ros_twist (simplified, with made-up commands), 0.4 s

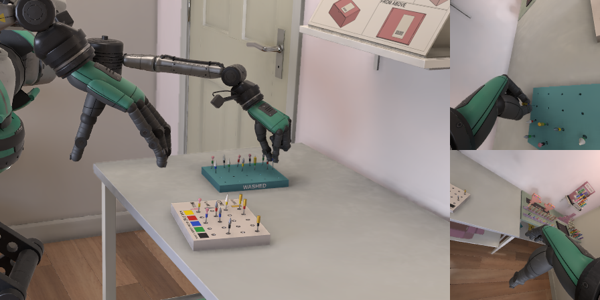R 370 -418 294, 0 0 -100, 100 0 0, 96, tips 15 -12 123, 21 106 124, 4 106 125, -13 107 122, -28 104 102. L 696 309 62, 16 14 -98, -77 63 -3, 0, tips 15 -36 125, 17 -52 126, 6 -44 72, -10 -40 65, -21 -39 58. Camera 438 -1421 614, 8 95 -30, 100 -7 4

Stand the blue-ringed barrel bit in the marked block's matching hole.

right_twist: {linear: {x: 0.000, y: 0.000, z: 0.000}, angular: {x: 0.00, y: 0.00, z: 0.00}}
right_gripper: {position: 0.096}
right_thumb: {thumb_x: 0.000, thumb_y: 0.000, thumb_z: 0.000}
right_index: {index_x: 0.000, index_y: 0.000, index_z: 0.000}
right_middle: {middle_x: 0.000, middle_y: 0.000, middle_z: 0.000}
right_ring: {ring_x: 0.000, ring_y: 0.000, ring_z: 0.000}
right_little: {little_x: 0.000, little_y: 0.000, little_z: 0.000}
left_twist: {linear: {x: -0.047, y: -0.158, z: 0.086}, angular: {x: 0.00, y: -0.01, z: 0.05}}
left_gripper: {position: 0.000}
left_thumb: {thumb_x: 0.000, thumb_y: 0.000, thumb_z: 0.000}
left_index: {index_x: 0.000, index_y: 0.000, index_z: 0.000}
left_middle: {middle_x: 0.000, middle_y: 0.000, middle_z: 0.000}
left_ring: {ring_x: 0.000, ring_y: 0.000, ring_z: 0.000}
left_little: {little_x: 0.000, little_y: 0.000, little_z: 0.000}
